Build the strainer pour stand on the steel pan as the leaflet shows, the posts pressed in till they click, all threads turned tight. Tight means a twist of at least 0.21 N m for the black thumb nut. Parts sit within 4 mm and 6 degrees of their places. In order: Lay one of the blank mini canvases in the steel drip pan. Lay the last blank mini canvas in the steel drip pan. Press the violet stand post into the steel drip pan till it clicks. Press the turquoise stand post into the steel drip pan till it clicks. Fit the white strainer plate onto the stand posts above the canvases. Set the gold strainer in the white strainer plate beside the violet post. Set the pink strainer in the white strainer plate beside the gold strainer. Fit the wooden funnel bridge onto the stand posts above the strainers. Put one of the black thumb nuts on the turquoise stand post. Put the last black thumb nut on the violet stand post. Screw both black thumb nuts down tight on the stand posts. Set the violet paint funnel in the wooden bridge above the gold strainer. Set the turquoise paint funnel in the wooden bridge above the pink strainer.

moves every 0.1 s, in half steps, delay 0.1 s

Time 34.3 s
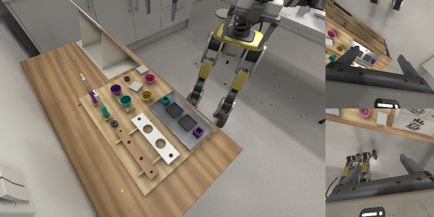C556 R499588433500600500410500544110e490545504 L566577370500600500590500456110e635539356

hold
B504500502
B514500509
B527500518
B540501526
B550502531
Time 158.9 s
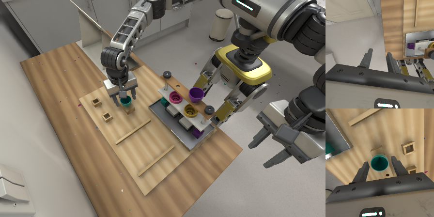C556 R463635350501600500414501449064e492568414 L559593279489598483466513593040e635557283

hold
hold
R500496500
R500480500
R502460500500498500500
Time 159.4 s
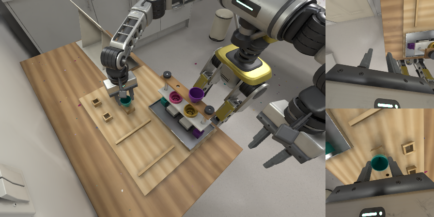C556 R463634350501600500414501449047e492567415 L559593279489598483466513593040e635557283

R510440498500490500500
R524428496500480500500
R542420492500470500500
R556420490500466500500
R566422488500464500500
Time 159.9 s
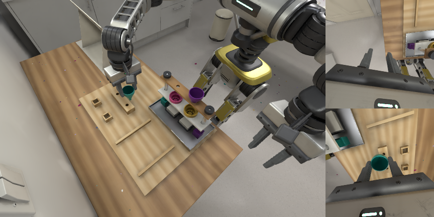C556 R472614348500600500427500432047e490556418 L559593279489598483466513593040e635557283

R574424488500464500500
R578430488500462500500
R582434490500462498500
R586440490500464498500
R588446490500466498500
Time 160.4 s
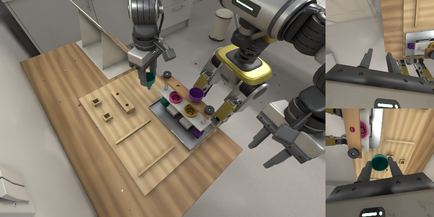C556 R494595345500600500455500411047e491546417 L559593279489598483466513593040e635557283

R590456492500476500500
R588468494500486500500
R568488498
R542502500
R520506500
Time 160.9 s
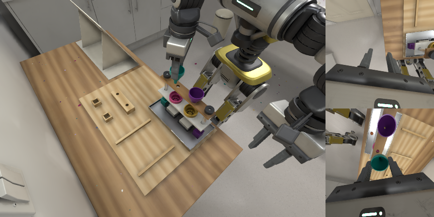C556 R514588344500600500467500406047e494541413 L559593279489598483466513593040e635557283

hold
hold
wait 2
R502512500
R504524502
R502530502
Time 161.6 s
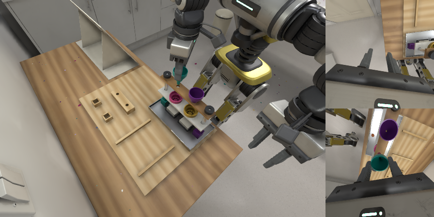C556 R515590344500600500467500406047e494543413 L559593279489598483466513593040e635557283

R500530502
R500528502
R500524500
R500516500
R500508500
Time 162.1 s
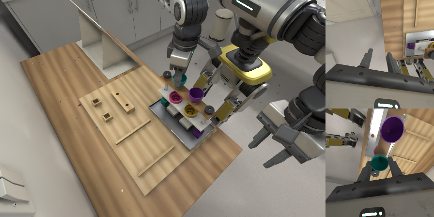C556 R516598344500600500467500406047e493546413 L559593279489598483466513593040e635557283

R500504500
hold
hold
R500504500502500500513
hold
hold
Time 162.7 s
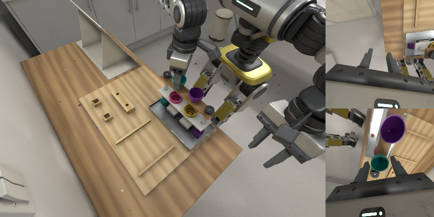C556 R515598345500600501467501406060e493547413 L559593279489598483466513593040e635557283

R500500500
R500490500
R500474500
R494454508
R484436520
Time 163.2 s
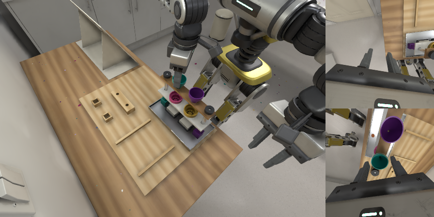C556 R515593345500600500467501406060e494544414 L559593279489598483466513593040e635557283

R472430534
R462436546
R456446552
R456460554
R462476544
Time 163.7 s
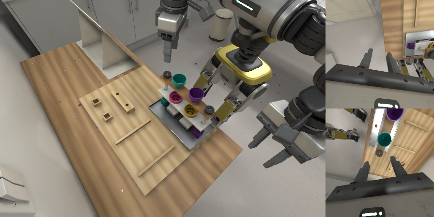C556 R505577357500600500467500406060e489537426 L559593279488598483466513593040e635557283

R474492528
R488502512
R496504504
hold
R500500500
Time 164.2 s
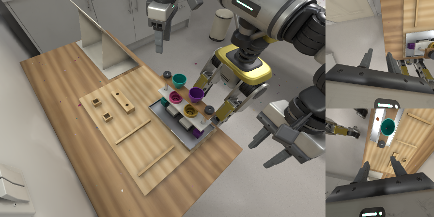C556 R501576361500600500467500406060e488537430 L559593279489598483466513593040e635557283

hold
hold
hold
hold
hold
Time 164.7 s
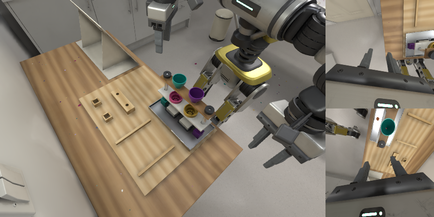C556 R501576361500600500467501406060e488537430 L559593279489598483466513593040e635557283

hold
hold
hold
hold
hold
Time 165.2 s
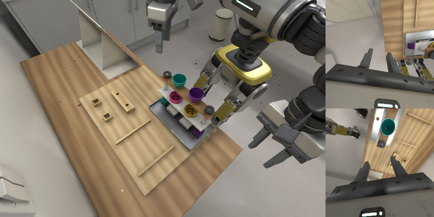C556 R501576361500600500467501406060e488537430 L559593279489598483466513593040e635557283

done
